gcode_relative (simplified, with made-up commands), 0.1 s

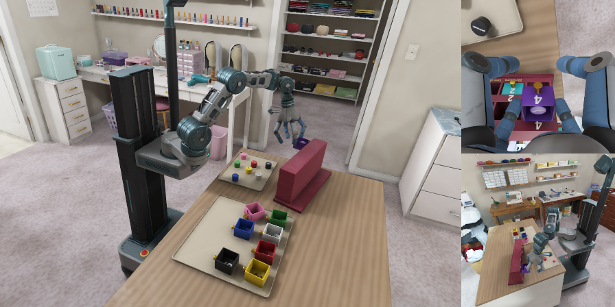R 537 278 141, 25 -5 -97, 81 56 19, 78, tips 0 -48 157, 48 0 157, 0 49 157, -49 0 157. Base. Camera 765 -961 744, -35 79 -50, 90 43 5

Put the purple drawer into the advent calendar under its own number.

G91 G1 X2.0 Y-0.2 Z-2.7 A-0.2 B-0.7 C0.0 S62.7
